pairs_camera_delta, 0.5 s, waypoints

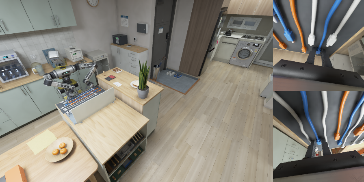R -992 130 1736, -40 90 16, 72 41 -56, 21. L -689 -59 1987, 40 41 82, -71 -42 57, 21. Base. Camera 1151, 0 -80 -60

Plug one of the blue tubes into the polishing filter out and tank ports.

R: position x=-1 y=-7 z=-7 rotation rx=+1.0 ry=+2.7 rz=-1.1 grip=-21 | L: position x=-1 y=-7 z=-7 rotation rx=-2.4 ry=-1.3 rz=+0.1 grip=-21 | base forward=+0 left=+0 turn_left=+0.0
